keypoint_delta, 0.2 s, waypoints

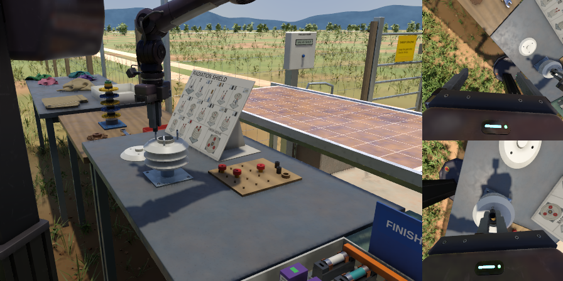R -169 273 986, 0 100 0, 50 0 87, 13. L -528 -4 1223, 0 100 0, 94 0 -34, 110. Base. Camera 440, 0 32 95, 100 0 0

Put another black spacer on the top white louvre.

R500523499495501492506500511 L499500500501501501501500501
